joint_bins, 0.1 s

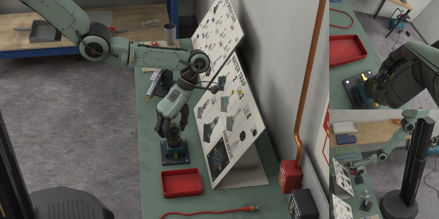R joints 11 31 50 -22 -111 141, 537 -182 108, 0 0 -100, -91 -42 0, 41, tips 21 25 148, 30 85 150, 8 85 149, -13 49 76. Torso joints 825. Camera 260 -1350 1226, 16 75 -65, 97 -23 -3

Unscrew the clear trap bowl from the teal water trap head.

124 118 145 116 135 97 56 128 128 128 128 127 128 128 128 128 128 128 127 128
